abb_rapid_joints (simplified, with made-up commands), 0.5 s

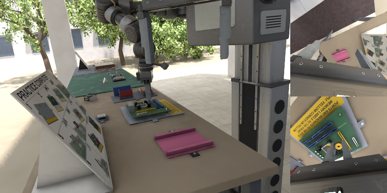R joints 96 19 -124 133 -62 -17 -133, 352 -173 85, 1 -1 -100, 48 87 0, 20. L joints 127 44 -126 103 -76 23 7, 510 370 304, 0 0 -100, 69 -73 0, 110. Torso joints 777. Base. Camera 704 664 334, -36 -90 -26, -91 40 -11
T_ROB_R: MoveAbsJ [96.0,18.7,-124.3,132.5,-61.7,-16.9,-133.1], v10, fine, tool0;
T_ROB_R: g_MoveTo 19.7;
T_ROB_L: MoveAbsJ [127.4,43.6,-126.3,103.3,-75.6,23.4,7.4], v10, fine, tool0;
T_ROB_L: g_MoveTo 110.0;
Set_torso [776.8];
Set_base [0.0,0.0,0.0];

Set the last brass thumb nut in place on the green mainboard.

T_ROB_R: MoveAbsJ [89.8,5.2,-124.7,134.0,-63.9,-23.8,-149.9], v200, fine, tool0;
T_ROB_R: g_MoveTo 0.0;
T_ROB_L: MoveAbsJ [127.2,43.6,-126.3,103.4,-75.4,23.3,7.6], v10, fine, tool0;
Set_torso [778.7];
Set_base [0.1,0.0,0.0];
